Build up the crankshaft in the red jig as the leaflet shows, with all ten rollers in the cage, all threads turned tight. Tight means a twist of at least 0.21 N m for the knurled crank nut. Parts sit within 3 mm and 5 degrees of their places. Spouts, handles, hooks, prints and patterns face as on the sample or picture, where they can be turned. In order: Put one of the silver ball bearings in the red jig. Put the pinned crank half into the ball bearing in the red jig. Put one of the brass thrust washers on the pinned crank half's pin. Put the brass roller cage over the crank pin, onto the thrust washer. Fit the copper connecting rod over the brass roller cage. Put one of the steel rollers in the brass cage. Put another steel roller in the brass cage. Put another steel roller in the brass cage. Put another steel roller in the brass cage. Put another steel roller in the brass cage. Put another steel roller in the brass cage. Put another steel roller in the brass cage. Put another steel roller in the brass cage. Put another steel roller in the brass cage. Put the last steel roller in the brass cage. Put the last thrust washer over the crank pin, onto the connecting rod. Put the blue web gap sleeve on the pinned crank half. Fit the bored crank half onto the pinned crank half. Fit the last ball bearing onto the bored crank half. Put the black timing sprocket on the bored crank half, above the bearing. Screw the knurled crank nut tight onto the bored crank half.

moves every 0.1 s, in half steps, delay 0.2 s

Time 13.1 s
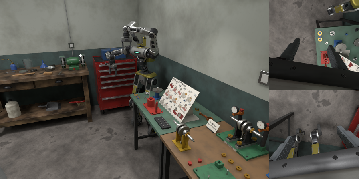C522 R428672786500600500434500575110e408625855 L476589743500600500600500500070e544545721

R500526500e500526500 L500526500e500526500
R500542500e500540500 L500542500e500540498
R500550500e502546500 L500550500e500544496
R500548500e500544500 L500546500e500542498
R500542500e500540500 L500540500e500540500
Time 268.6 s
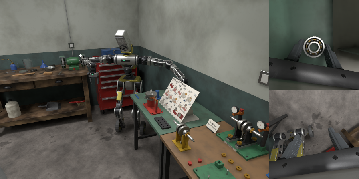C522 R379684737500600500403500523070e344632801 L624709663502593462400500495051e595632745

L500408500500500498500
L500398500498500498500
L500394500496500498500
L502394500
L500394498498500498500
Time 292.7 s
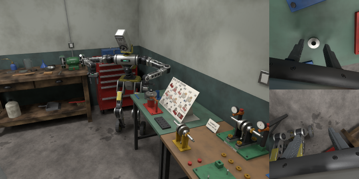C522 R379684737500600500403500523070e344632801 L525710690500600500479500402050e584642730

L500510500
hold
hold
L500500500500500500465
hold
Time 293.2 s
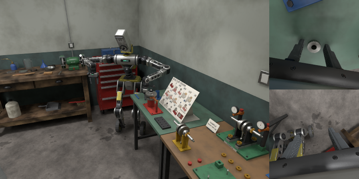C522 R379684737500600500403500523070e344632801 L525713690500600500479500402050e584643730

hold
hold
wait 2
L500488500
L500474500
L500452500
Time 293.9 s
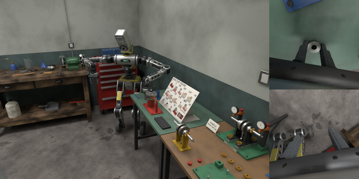C522 R379684737500600500403500523070e344632801 L525712690500600500479500402030e584643730

L500432500
L500420496502498500500
L503418490502494500500
L507420473500486500500
L510424453500478500500
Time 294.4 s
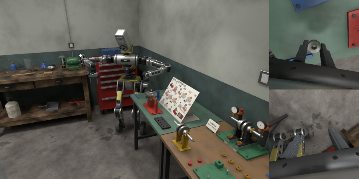C522 R379684737500600500403500523070e344632801 L526694689500600500481500402030e585638730

L511434441500470500500
L514444433500466500500
L517446432500466500500e474484468
L517446432500466500500e470478466
L515446431498466500500
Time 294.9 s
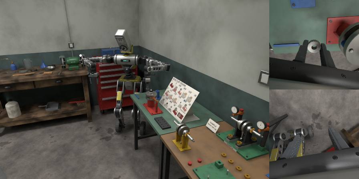C522 R379684737500600500403500523070e344632801 L529676673500600501509501400030e580634723

L515448431498466500500
L517448432500466498500
L517450432500466498500
L515462431498466500500
L514480437498470500500
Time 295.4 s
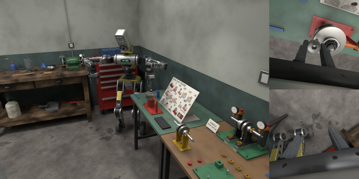C522 R379684737500600500403500523070e344632801 L533662654500600501540501409030e569628713

L511508459498480498500
L504530480498490498500
L503530494
L500516500
hold
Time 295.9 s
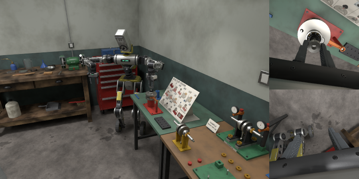C522 R379684737500600500403500523070e344632801 L535663645500600500555500416030e563627709

hold
hold
L500504500
L500506500500502502500
hold
hold
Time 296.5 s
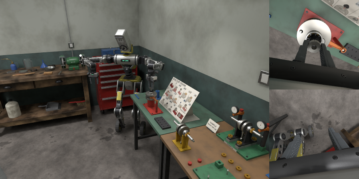C522 R379684737500600500403500523070e344632801 L535665645500600500554500416030e563627709

L500500500
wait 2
L500504500
L500506500500498498500
L500506500
L500504500
hold
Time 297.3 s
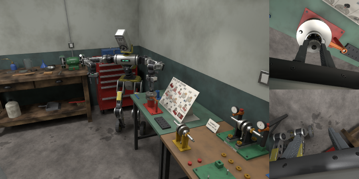C522 R379684737500600500403500523070e344632801 L535666645500600500555500416030e563628709

hold
L500504500500522500500
L500504500500546500500
L502504500500572500500
L502504498500592500500
L502504498500600500500
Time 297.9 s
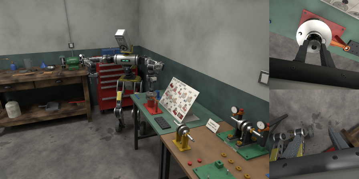C522 R379684737500600500403500523070e344631801 L535666645500600500534500406030e563628709

L500504498500602500500
L500504498500604500500
L500504498500604500500
L502504498500602500500
L502504498500602500500
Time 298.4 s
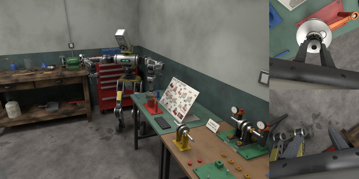C522 R379684737500600500403500523070e344632801 L535666645500600500444500417030e563627710

L500504498500602500500
L500504498500604500500
L500504498500604500500
L500504498500602500500
L500504498500602500500
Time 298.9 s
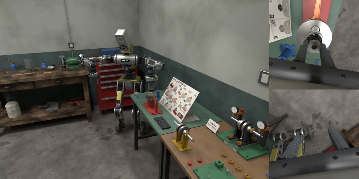C522 R379684737500600500403500523070e344632801 L535666645500600500400500499030e564626710

L500504498500604500500
L500504498500604500500
L500504498500602500500
L500504498500602500500
L500504498500604500500
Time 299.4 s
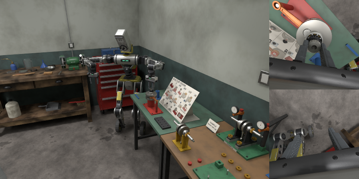C522 R379684737500600500403500523070e344632801 L535666645500600500442500581030e564626710

L500504498500604500500
L500504498500602500500
L500504500500602500500
L500504500500604500500
L500504500500604500500
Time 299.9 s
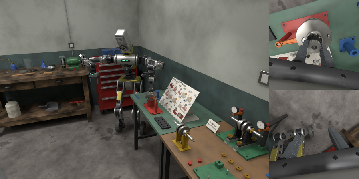C522 R379684737500600500403500523070e344632801 L535666645500600500533500594030e564625710

L500504500500602500500
L500504500500602500500
L500504500500600500500
L500504500500582500500
L500504500500560500500
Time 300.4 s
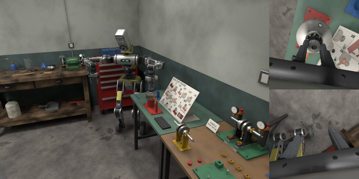C522 R379684737500600500403500523070e344632801 L535666645500600500596500527030e564625710

L500504500500532500500
L500504500500512500500
hold
hold
L500500500
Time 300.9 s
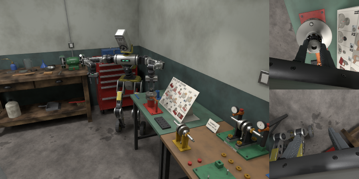C522 R379684737500600500403500523070e344632801 L535666645500600500600500490030e564625710

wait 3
L500500500500500500511
hold
L500500500500498500500
L500502500500482500500
L500502500500460500500
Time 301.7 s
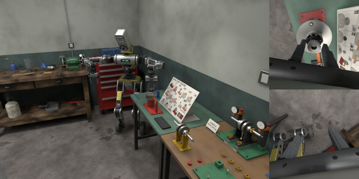C522 R379684737500600500403500523070e344632801 L535666645500600500600500491041e564625710

L500502500500434500500
L500500500500410500500
L500500500500400500500
L500500500500396500500
L500500500500396500500
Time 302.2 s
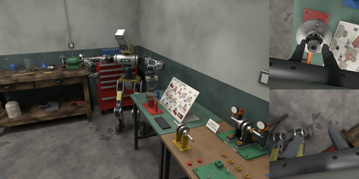C522 R379684737500600500403500523070e344632801 L535667645500600500584500555041e564625710

L500500500500396500500
L500500500500396500500
L500500500500396500500
L500500500500396498500
L500500500500396498500
